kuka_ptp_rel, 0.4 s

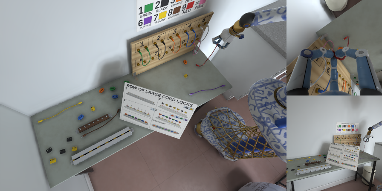R joints -1 35 38 98 -39 44 -73, 542 247 230, 27 5 -96, -64 76 -14, 8, tips 0 -11 131, 11 5 133, -11 5 132. Torso joints 588. Base. Camera -21 986 1016, 38 -16 -91, -29 -96 4

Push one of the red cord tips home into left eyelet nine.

PTP_REL {A1 3.31, A2 2.19, A3 3.88, A4 0.57, A5 -11.75, A6 -2.56, A7 -30.32}
GRIP(0.0)
